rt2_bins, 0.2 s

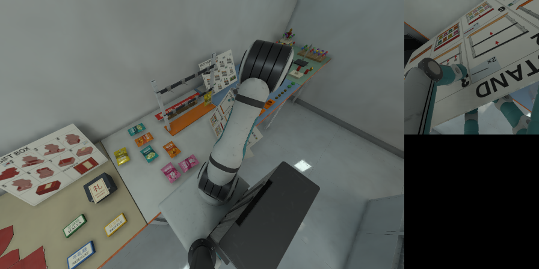R 262 -454 243, 10 25 -96, -35 -90 -27, 30, tips 0 -23 147, 113 -37 129, 14 19 147, -14 18 147, -111 -36 131. Base. Camera -6 135 864, 42 -39 -82, -68 -73 0

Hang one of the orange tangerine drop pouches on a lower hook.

0 126 119 162 128 130 139 189 128 123 129 128 128 128 131 132 128 126 133 128 128 128 128 128 128 128
